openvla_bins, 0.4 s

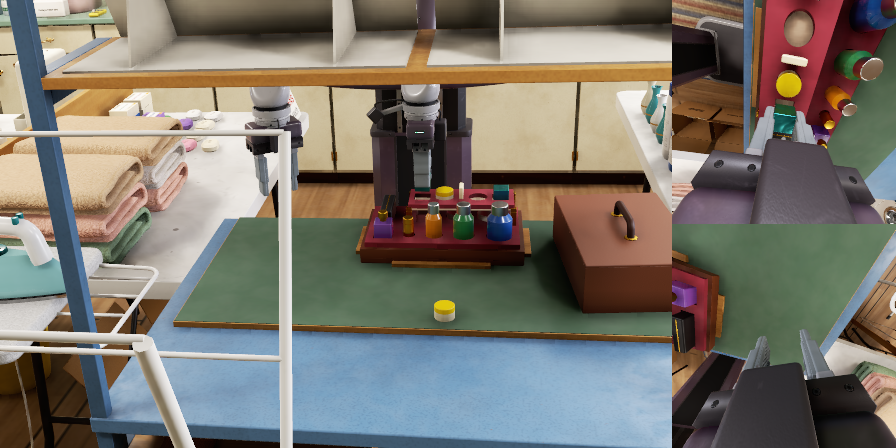R -107 -72 1642, 6 91 40, -93 20 -32, 45. L 168 -90 1706, 7 91 41, -16 41 -90, 29. Base. Camera 750, -6 -91 -40

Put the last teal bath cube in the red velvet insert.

128 128 128 128 128 128 123 128 131 130 126 127 128 70 128 128 128
